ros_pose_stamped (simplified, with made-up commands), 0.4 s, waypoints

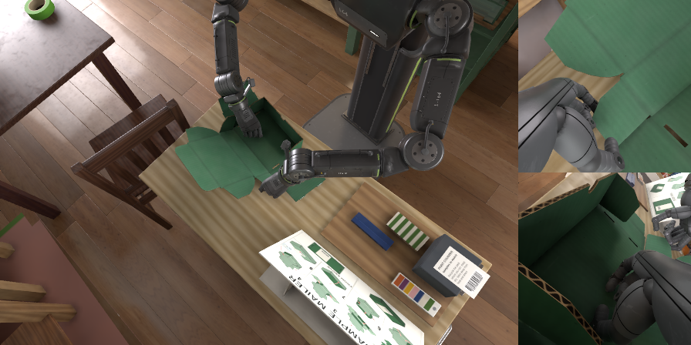R 489 -90 -4, 5 0 -100, 12 99 1, 9, tips 14 24 87, 15 55 87, 6 37 61, -8 34 54, -18 33 49. L 570 113 27, -22 -20 -95, -96 23 18, 18, tips 14 -18 91, 14 -61 92, 5 -36 62, -8 -34 56, -18 -33 50. Base. Camera 779 454 1071, -17 -36 -92, -75 65 -11
right_pose: {position: {x: 0.4891, y: -0.0901, z: -0.0035}, orientation: {x: 0.060, y: 0.998, z: 0.002, w: 0.024}}
right_gripper: {position: 0.0095}
right_thumb: {thumb_x: 0.0137, thumb_y: 0.0237, thumb_z: 0.0868}
right_index: {index_x: 0.0151, index_y: 0.0550, index_z: 0.0873}
right_middle: {middle_x: 0.0056, middle_y: 0.0366, middle_z: 0.0608}
right_ring: {ring_x: -0.0081, ring_y: 0.0343, ring_z: 0.0542}
right_little: {little_x: -0.0181, little_y: 0.0333, little_z: 0.0488}
left_pose: {position: {x: 0.5698, y: 0.1128, z: 0.0269}, orientation: {x: 0.621, y: -0.770, z: 0.006, w: 0.150}}
left_gripper: {position: 0.0176}
left_thumb: {thumb_x: 0.0138, thumb_y: -0.0184, thumb_z: 0.0906}
left_index: {index_x: 0.0137, index_y: -0.0609, index_z: 0.0916}
left_middle: {middle_x: 0.0053, middle_y: -0.0365, middle_z: 0.0623}
left_ring: {ring_x: -0.0084, ring_y: -0.0338, ring_z: 0.0555}
left_little: {little_x: -0.0181, little_y: -0.0328, little_z: 0.0502}
base: {forward: 0.0000, left: 0.0000, turn_left: 0.000}

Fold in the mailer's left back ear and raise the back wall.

right_pose: {position: {x: 0.4877, y: -0.0915, z: -0.0157}, orientation: {x: 0.060, y: 0.998, z: -0.002, w: 0.021}}
right_gripper: {position: 0.0176}
right_thumb: {thumb_x: 0.0137, thumb_y: 0.0191, thumb_z: 0.0901}
right_index: {index_x: 0.0140, index_y: 0.0606, index_z: 0.0915}
right_middle: {middle_x: 0.0056, middle_y: 0.0368, middle_z: 0.0602}
right_ring: {ring_x: -0.0081, ring_y: 0.0344, ring_z: 0.0536}
right_little: {little_x: -0.0179, little_y: 0.0333, little_z: 0.0488}
left_pose: {position: {x: 0.5416, y: 0.0603, z: 0.0491}, orientation: {x: 0.668, y: -0.731, z: 0.129, w: 0.053}}
left_gripper: {position: 0.0171}
left_thumb: {thumb_x: 0.0135, thumb_y: -0.0181, thumb_z: 0.0901}
left_index: {index_x: 0.0134, index_y: -0.0604, index_z: 0.0914}
left_middle: {middle_x: 0.0053, middle_y: -0.0365, middle_z: 0.0622}
left_ring: {ring_x: -0.0084, ring_y: -0.0338, ring_z: 0.0548}
left_little: {little_x: -0.0179, little_y: -0.0329, little_z: 0.0503}
